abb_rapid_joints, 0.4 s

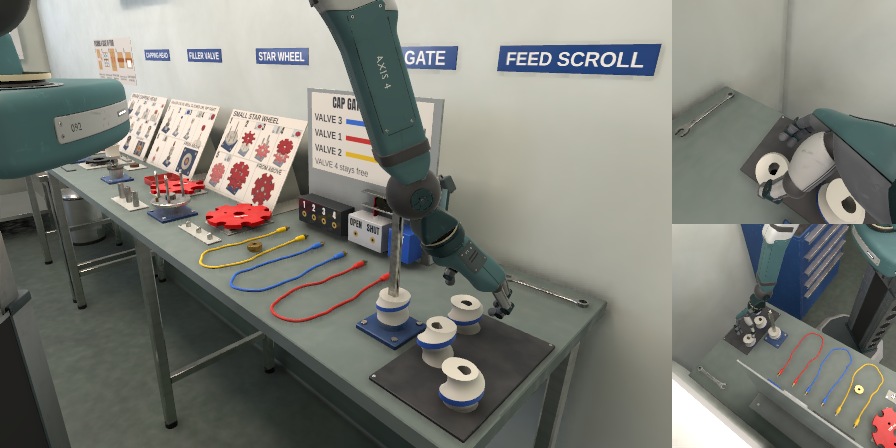R joints -5 72 88 -15 62, 679 90 899, 18 55 -82, 71 -64 -27, 68, tips 15 5 124, 24 88 125, 6 88 125. Torso joints 857. Camera 390 -533 1268, 9 93 -36, 100 -9 1
MoveAbsJ [-4.9,71.6,88.0,-14.7,61.6], vmax, fine, tool0;
g_MoveTo 67.7;
Set_thumb [15.2,5.0,124.5];
Set_index [23.7,87.7,125.5];
Set_middle [6.1,87.7,124.9];
Set_torso [857.3];

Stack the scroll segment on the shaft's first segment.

MoveAbsJ [-5.7,69.5,92.5,-22.9,52.2], vmax, fine, tool0;
g_MoveTo 68.1;
Set_thumb [15.0,4.5,124.6];
Set_index [23.8,87.5,125.3];
Set_middle [6.0,88.0,124.8];
